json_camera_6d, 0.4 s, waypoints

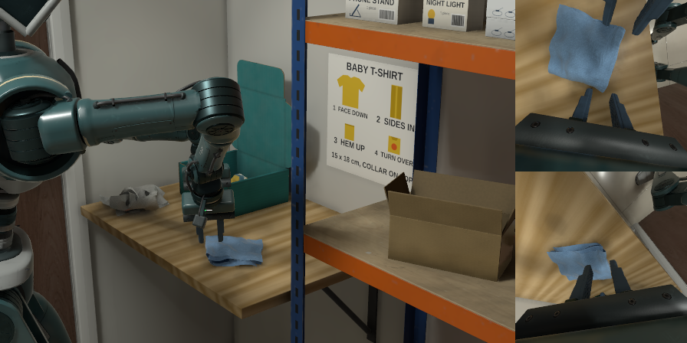R -105 145 1737, 1 74 67, -100 7 -6, 32. L -115 106 1848, 6 97 24, -99 8 -10, 32. Base. Camera 754, -1 -95 -31
{"right": {"position": [-0.105, 0.145, 1.737], "rotation": [0.088, 0.670, -0.737, -0.996, 0.069, -0.057], "gripper": 0.032}, "left": {"position": [-0.115, 0.106, 1.848], "rotation": [0.115, 0.232, -0.966, -0.992, 0.081, -0.098], "gripper": 0.032}, "base": [0.000, 0.000, 0.000]}

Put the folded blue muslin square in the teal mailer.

{"right": {"position": [-0.105, 0.154, 1.742], "rotation": [0.076, 0.669, -0.739, -0.997, 0.058, -0.051], "gripper": 0.034}, "left": {"position": [-0.113, 0.117, 1.851], "rotation": [0.102, 0.231, -0.968, -0.994, 0.069, -0.088], "gripper": 0.034}, "base": [0.000, 0.000, 0.000]}
